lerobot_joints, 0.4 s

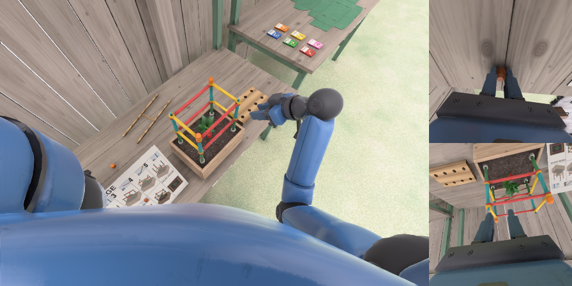R joints -5 12 131 35 -111 -31, 488 -59 1127, 34 57 -75, -86 52 0, 32. L joints 79 26 36 -12 -58 70, 136 689 698, -15 11 -98, -60 -80 0, 20. Torso joints 743. Base. Camera 91 13 1648, 43 9 -90, 19 -98 0
{"right_j1.pos": -5.0, "right_j2.pos": 12.3, "right_j3.pos": 131.1, "right_j4.pos": 35.4, "right_j5.pos": -111.4, "right_j6.pos": -31.0, "right_grip.pos": 34, "left_j1.pos": 78.7, "left_j2.pos": 26.0, "left_j3.pos": 36.4, "left_j4.pos": -11.6, "left_j5.pos": -58.2, "left_j6.pos": 70.3, "left_grip.pos": 22, "t1.pos": 743.3, "forward.pos": 0.0, "left.pos": 0.0, "turn_left.pos": 0.0}

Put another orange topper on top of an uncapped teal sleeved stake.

{"right_j1.pos": -5.0, "right_j2.pos": 12.0, "right_j3.pos": 130.9, "right_j4.pos": 35.3, "right_j5.pos": -111.0, "right_j6.pos": -31.3, "right_grip.pos": 34, "left_j1.pos": 78.7, "left_j2.pos": 26.3, "left_j3.pos": 35.5, "left_j4.pos": -11.7, "left_j5.pos": -57.5, "left_j6.pos": 70.4, "left_grip.pos": 0, "t1.pos": 747.3, "forward.pos": -0.2, "left.pos": -0.1, "turn_left.pos": 0.0}
